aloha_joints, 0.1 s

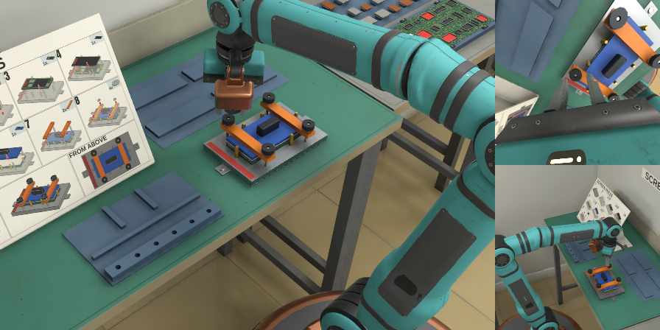R joints -11 -20 119 0 80 -135, 447 73 89, 0 0 -100, -56 -83 0, 34. Camera -451 742 984, 57 -46 -68, -58 -81 6
[-0.186, -0.342, 2.082, 0.002, 1.400, -2.358, 0.31]

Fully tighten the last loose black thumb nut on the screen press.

[-0.186, -0.333, 2.095, 0.002, 1.379, -2.577, 0.31]
